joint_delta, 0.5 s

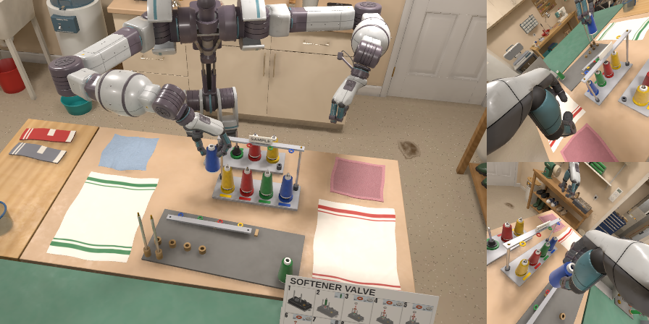R joints 104 41 -84 98 112 -64 -32, 661 -33 346, 2 1 -100, 7 100 1, 32, tips 21 32 153, 34 85 155, 9 85 154. L joints 99 92 -78 116 105 -63 -17, 524 454 335, 0 0 -100, -77 64 0, 15, tips 24 -33 134, 26 -82 136, 8 -55 93. Torso joints 550. Base. Camera 1786 -71 1372, -71 9 -69, 12 99 1

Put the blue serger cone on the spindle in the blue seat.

R515535546615598417411486t501512497i499494499m500494498 L501500501500500499500500t500500500i500500500m500500500 B500500500
